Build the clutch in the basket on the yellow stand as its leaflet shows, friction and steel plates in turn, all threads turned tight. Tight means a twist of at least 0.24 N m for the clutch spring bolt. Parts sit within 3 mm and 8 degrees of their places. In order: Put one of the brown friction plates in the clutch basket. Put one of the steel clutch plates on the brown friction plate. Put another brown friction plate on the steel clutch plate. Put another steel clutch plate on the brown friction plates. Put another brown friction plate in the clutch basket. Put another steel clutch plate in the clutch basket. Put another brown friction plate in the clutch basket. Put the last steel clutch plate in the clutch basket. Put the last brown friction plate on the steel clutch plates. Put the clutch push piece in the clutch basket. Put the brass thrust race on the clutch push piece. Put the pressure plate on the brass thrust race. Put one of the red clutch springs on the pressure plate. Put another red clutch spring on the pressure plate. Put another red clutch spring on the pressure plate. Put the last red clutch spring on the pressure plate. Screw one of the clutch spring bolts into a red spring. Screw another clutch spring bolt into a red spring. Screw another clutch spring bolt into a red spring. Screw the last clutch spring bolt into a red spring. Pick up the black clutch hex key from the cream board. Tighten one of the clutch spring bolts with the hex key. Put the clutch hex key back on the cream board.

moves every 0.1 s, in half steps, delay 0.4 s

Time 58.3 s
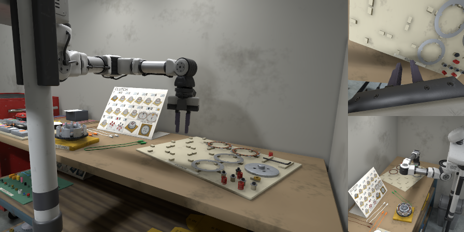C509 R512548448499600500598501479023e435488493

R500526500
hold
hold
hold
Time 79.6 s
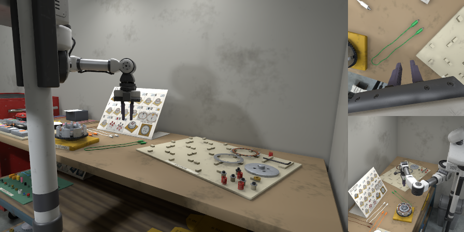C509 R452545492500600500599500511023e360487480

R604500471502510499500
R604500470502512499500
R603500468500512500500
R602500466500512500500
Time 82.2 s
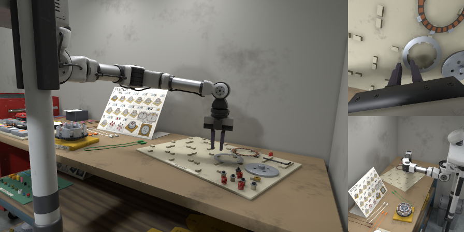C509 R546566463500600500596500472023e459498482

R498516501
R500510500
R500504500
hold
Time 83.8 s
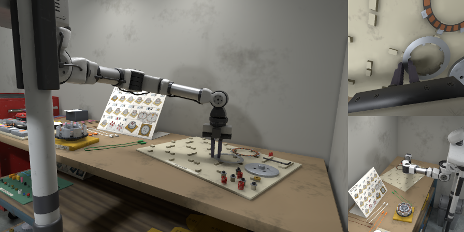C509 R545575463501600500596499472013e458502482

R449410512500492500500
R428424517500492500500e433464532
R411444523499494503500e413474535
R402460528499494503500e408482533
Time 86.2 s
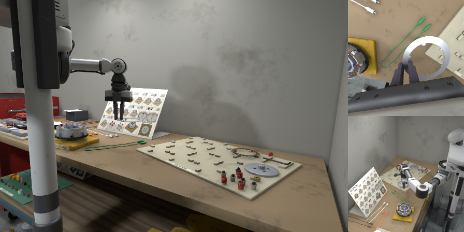C509 R439546493500600500600500499013e349488471

R390500512500494500500
R388500508500492500500
R389500505500492500500
R392500500501492502500
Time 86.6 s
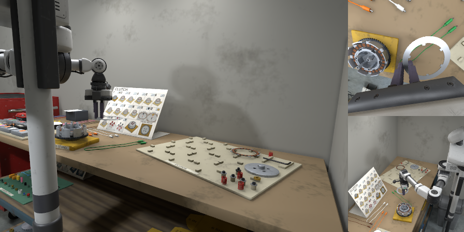C509 R412546498500600500600500506013e334489453

R399506497501494502500
R413512495500494500500e486512443
R446520496500496500500e492520465
R478522499
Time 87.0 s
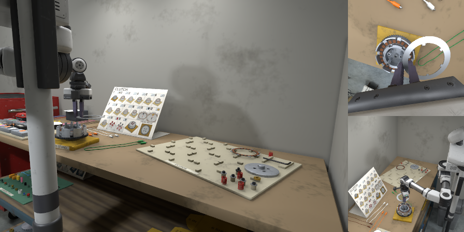C509 R388546500501600500599499511013e326490435

R496514499
R502506499
hold
hold
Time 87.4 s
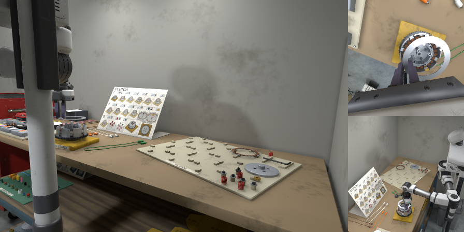C509 R370548499501600500599499515013e322493423

hold
R500510500
R500520500502500499500
R501522502
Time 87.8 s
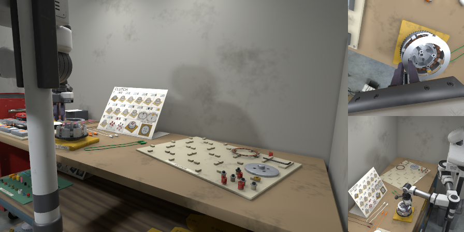C509 R370550499500600500599500516013e322493422

R502518499
R502516499
R500514500500500500510
R500508500500500500508
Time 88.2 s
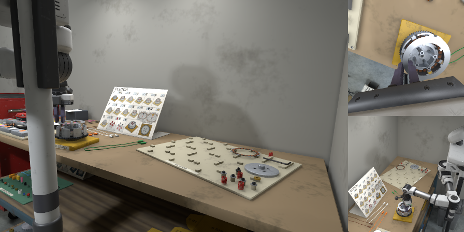C509 R370553499500600501599500516013e322495422

hold
R500500500
hold
hold
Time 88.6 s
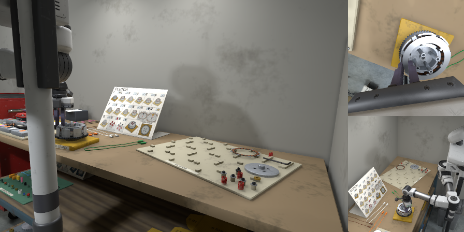C509 R370556499500600501599500516013e322496422

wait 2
R500490500
R500476500
R500462500
R506454500
R543460502
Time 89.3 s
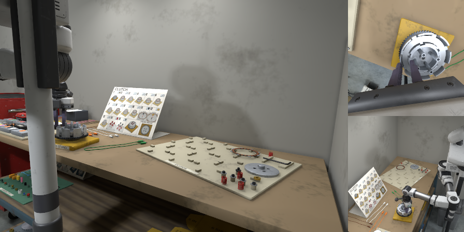C509 R370556499500600501599500516021e322497422

R582472505500502500507
R603486504500504500500
R611496501
R612500499500502500500
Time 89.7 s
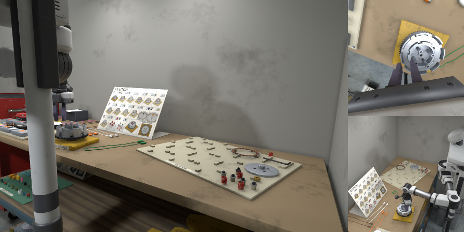C509 R370549499500600501599500516021e322493422

R611500497500504500500
R612500494
R612500494499502498500
R611502495499502498500e560502587
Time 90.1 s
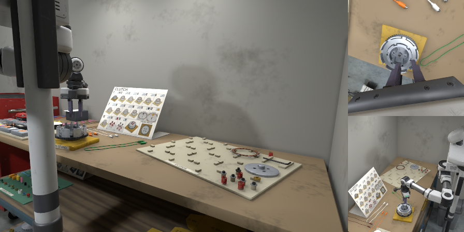C509 R391545499500600501599500514028e326490437

R610502493500504500500e569502586
R611500490e576500583
R611498490
R610500488499504498500
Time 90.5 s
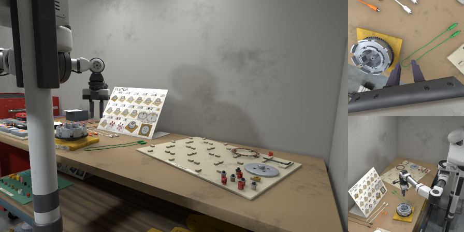C509 R415545499500600501599500512028e336488456

R610500488
R612500488500504500500
R612500486
R610500487502502499500
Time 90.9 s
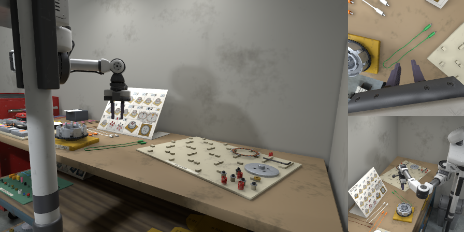C509 R440545497500600500600500510028e353488475

R610500487502502499500
R609500485500504500500
R611500484
R611500484501502497500
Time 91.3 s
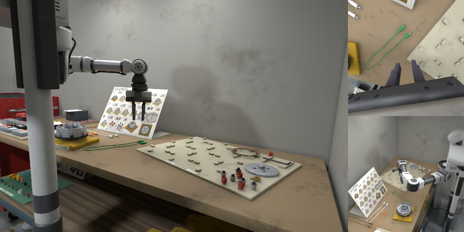C509 R461545495500600500600500507028e375487488

R609500485501504497500
R610500487
R612500486
R611500484502502499500
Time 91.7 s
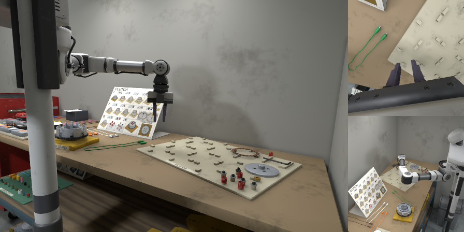C509 R488545492499600500600501505028e399486495

R611500484502504499500
R612500486
R610500487499504498500
R610504488
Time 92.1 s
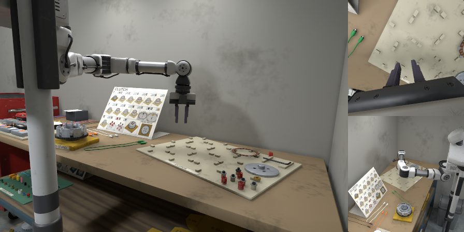C509 R510545489500600500600500503028e423486495

R610510488502504499500
R607526490
R599544491501502497500
R576566494501502497500
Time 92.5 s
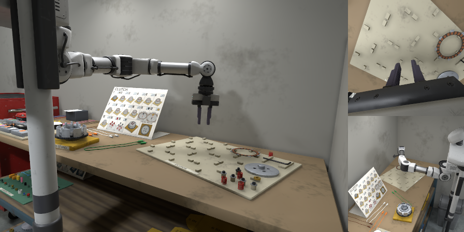C509 R534545485499600500600501501028e447487488

R556578497502504499500
R530572502
R511554502
R501528504
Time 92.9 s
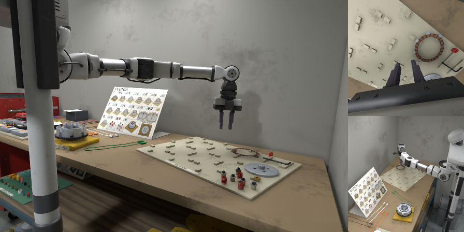C509 R560551482499600499600501499028e471491474

hold
R499500503
hold
hold
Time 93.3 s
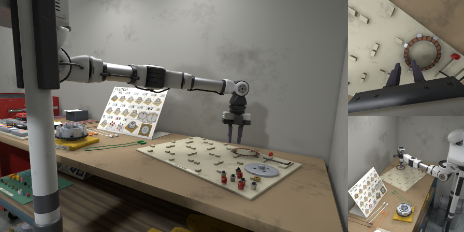C509 R568564482499600500600501497028e480499464

R500500500
hold
hold
R497514499499500498500
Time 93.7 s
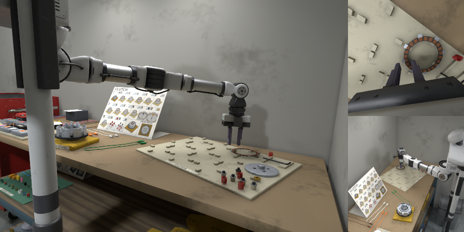C509 R568567482499600500600501497028e480500464

R496528499
R496532499
R497528499497500499500
R498522501
R498516501
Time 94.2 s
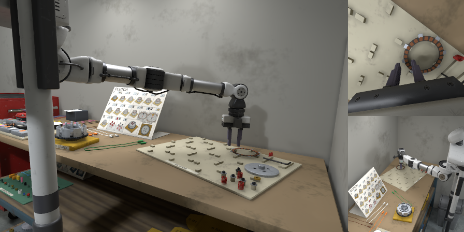C509 R567568482500600500600500497028e479500464

R500510500
hold
hold
R500500500500498500481
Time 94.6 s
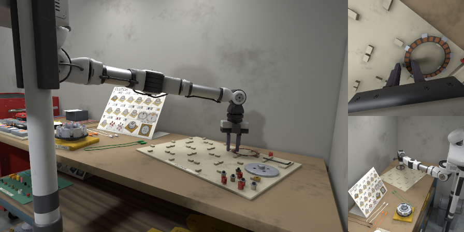C509 R567574482501600499600499497028e479503465

hold
hold
hold
hold
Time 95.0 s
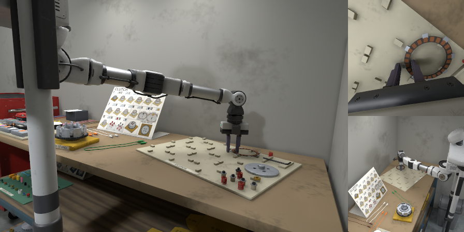C509 R567575482501600499600499497028e479504465

hold
hold
hold
R500478500
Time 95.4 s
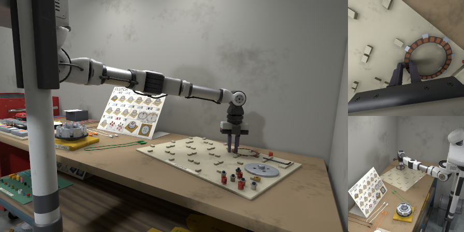C509 R567575482501600499600499498018e479504465

R498454501
R487426500500498500500
R473410501500496500500
R451412505500494500500
R430424506500492500500
R412442508498492501500
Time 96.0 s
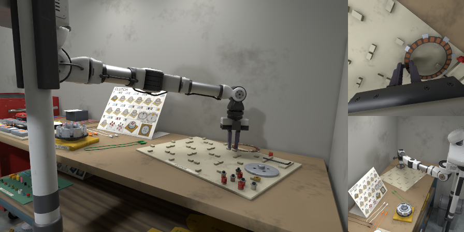C509 R566568482501600499600499498018e478501466

R401460509498494501500e408482562
R396478511499494503500
R391492511499494503500
R391498511498492501500
